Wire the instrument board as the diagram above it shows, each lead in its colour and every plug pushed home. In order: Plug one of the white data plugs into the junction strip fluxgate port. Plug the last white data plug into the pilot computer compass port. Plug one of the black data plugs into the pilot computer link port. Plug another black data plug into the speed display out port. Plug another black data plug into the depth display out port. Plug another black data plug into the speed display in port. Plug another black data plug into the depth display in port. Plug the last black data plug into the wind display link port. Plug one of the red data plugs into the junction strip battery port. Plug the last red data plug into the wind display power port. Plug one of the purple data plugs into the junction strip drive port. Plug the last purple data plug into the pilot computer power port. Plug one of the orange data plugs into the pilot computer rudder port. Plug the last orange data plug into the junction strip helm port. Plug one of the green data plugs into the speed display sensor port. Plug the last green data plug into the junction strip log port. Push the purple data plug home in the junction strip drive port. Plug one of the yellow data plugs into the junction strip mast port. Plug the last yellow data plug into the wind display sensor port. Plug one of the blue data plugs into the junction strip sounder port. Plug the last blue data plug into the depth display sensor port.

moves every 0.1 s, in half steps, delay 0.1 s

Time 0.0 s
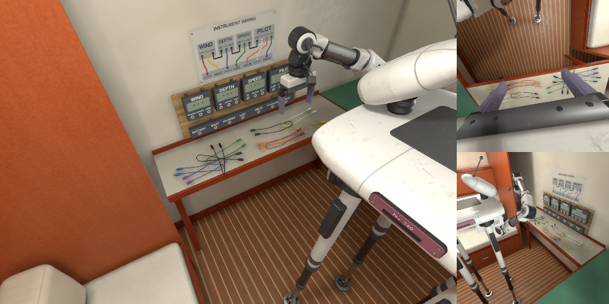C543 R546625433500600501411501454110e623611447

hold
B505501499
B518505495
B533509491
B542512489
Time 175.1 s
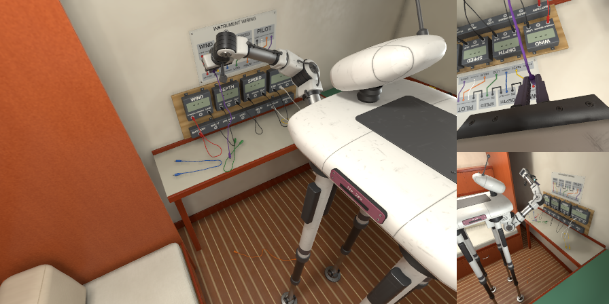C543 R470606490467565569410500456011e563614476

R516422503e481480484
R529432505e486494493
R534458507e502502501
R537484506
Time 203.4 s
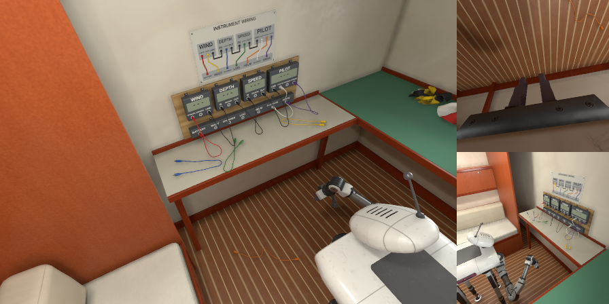C543 R598805458484593532411500455025e674790393

R416570481500486500500e474528536
R414570482500486500500e471534539
R415570482500486500500e467528542
R415570482502488501500e467514542
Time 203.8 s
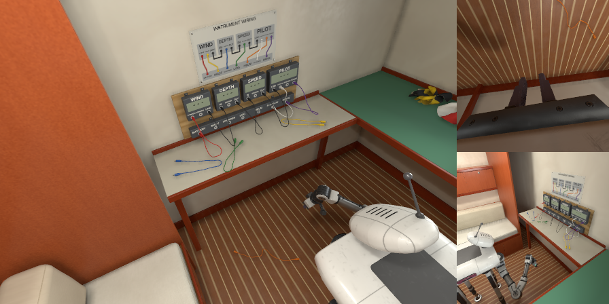C543 R581819455481593530416500446025e669796401

R416570481502488501500e464516543
R416568481500486500500e458518547
R416570481500486500500e453516549
R415570482500488500500e451520548
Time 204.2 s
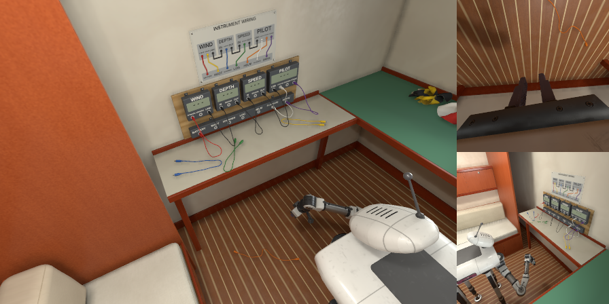C543 R565832452478593529420500440025e661800410

R415570482499488502500e443524546
R415568482499486502500e441518545
R418568482502486501500e437522541
R418570482502488501500e432518541
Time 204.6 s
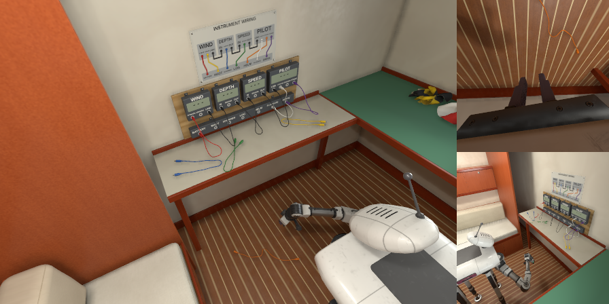C543 R545849448475593526427500431025e649803421

R416570481500488500500e429520539
R415568482500486500500e426528531
R416570481500486500500e425524529
R418570482500488500500e422520525
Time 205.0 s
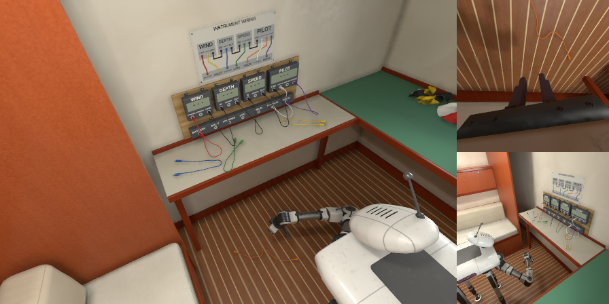C543 R527864444473593524434500425025e633808429

R417568483502488501500e421520523
R417570483501488503500e418518519
R418570482499486502500e417520512
R418568482500486500500e414516508
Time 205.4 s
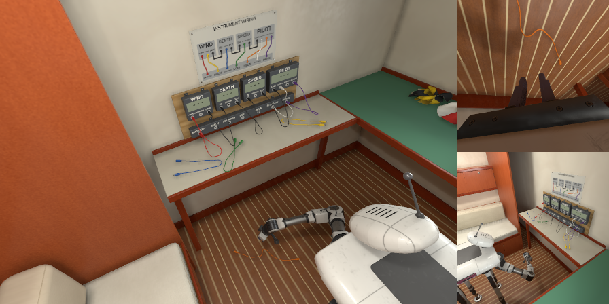C543 R509879440470593522441500419025e616813434

R415568482500486500500e411518502
R417568483501488503500e410518498
R417568483501488503500e410514495
R420570482500486500500e408512490
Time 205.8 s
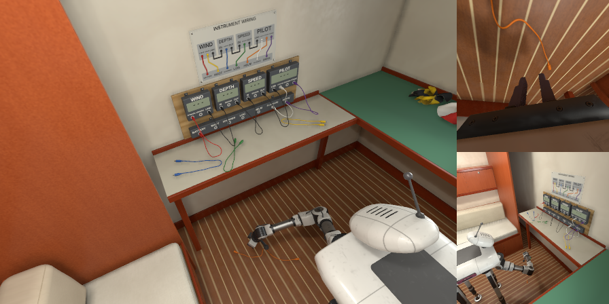C543 R493892437469593519449500414025e597816435

R425570487500488500500e410512484
R435568494499490502500e420514478
R453562500e434508480
R471550504502498501500e449498487
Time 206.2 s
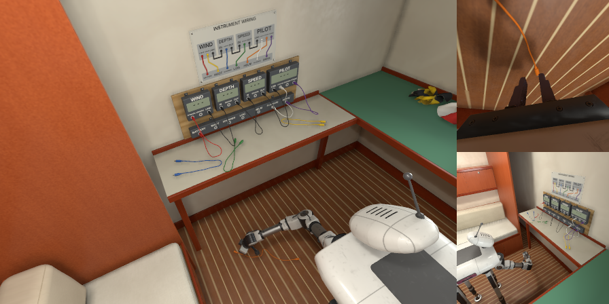C543 R475909434467593516457500410025e577819432

R486528507e471496495
hold
hold
hold
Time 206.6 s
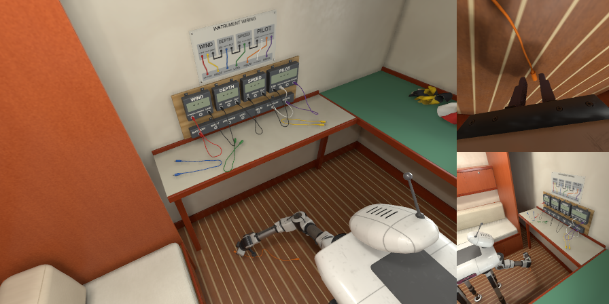C543 R471916435466593516458501409025e570819430

R500500500
hold
hold
R499500502
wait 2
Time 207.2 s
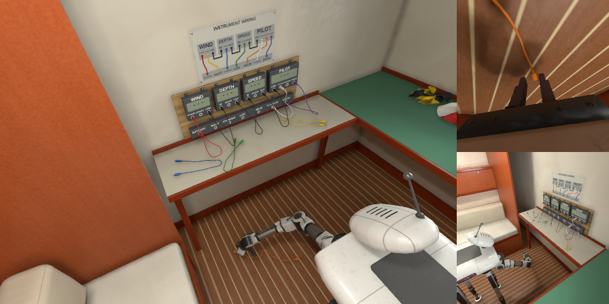C543 R471916435466593516458500409025e570819430

hold
R491504505499498502500
R485512508500498504500
R481520509502498505500
R481526509e475502488
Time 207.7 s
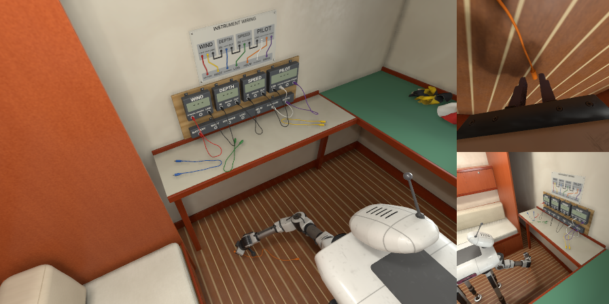C543 R469917436465592516459500409025e569819430

R483528508e468498487
R488526507e469496490
R491526505e476502489
R493522506e484506488
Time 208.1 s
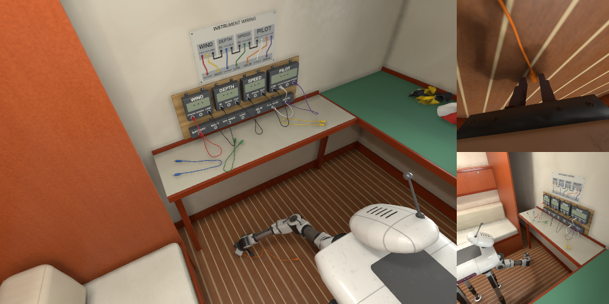C543 R466923437463592516459500409025e563820427

Re491504491
R497508501
R497508501502500501475
hold
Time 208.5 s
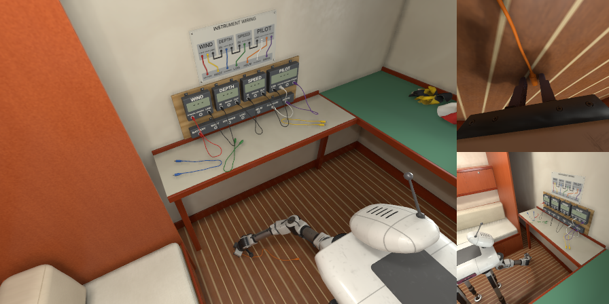C543 R465925438463592516459500409025e561820426

hold
hold
hold
hold
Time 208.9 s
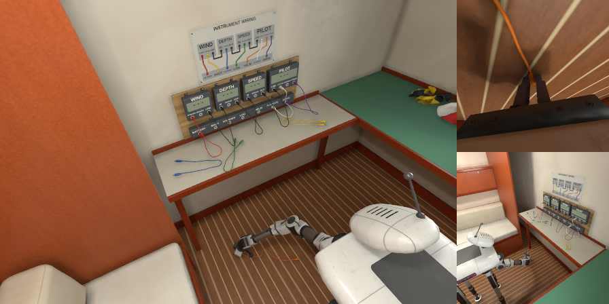C543 R465925437463592516460500408014e561820425

hold
hold
R500482504
R501454503
R503422495501504503500e530464536
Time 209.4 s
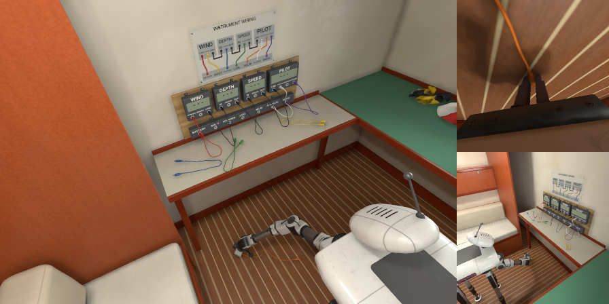C543 R465924438463591517459500409011e561820426

R507406486500506504500e537456539
R509396480502508505500e539456538
R511392476502510505500e538458533
R514392475502512505500e533460529
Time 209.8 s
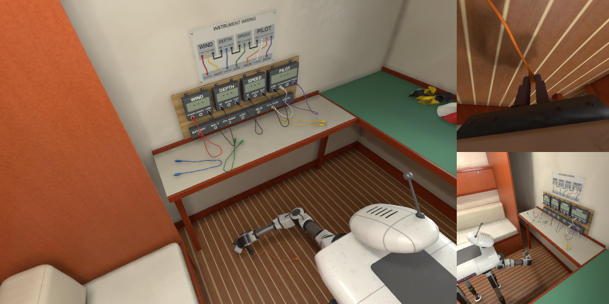C543 R466905435461590519456500410011e569812434

R511388476502512505500e528458524
R511390476502512505500e521458521
R511390476504512506500e517458519
R512390475505512504500e510458516
